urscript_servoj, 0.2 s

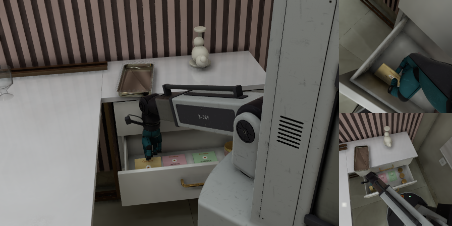R joints 15 69 83 5 -71 28, 544 -85 114, -43 49 -76, 56 -51 -65, 3, tips 17 32 103, 18 64 105, 6 37 87, -9 31 78, -19 32 70. Torso joints 456. Camera -238 728 1011, 54 -66 -52, -78 -62 -3
servoj([0.2644, 1.2123, 0.083, 0.0879, -1.2445, 0.4873])
rq_move(246)
set_thumb([0.017, 0.032, 0.103])
set_index([0.018, 0.064, 0.105])
set_middle([0.006, 0.037, 0.087])
set_ring([-0.009, 0.031, 0.078])
set_little([-0.019, 0.032, 0.070])
set_torso([0.456])

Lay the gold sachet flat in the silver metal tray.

servoj([0.2409, 1.2137, 0.084, 0.0158, -1.2271, 0.5332])
set_index([0.018, 0.064, 0.104])
set_middle([0.006, 0.036, 0.087])
set_little([-0.018, 0.032, 0.070])
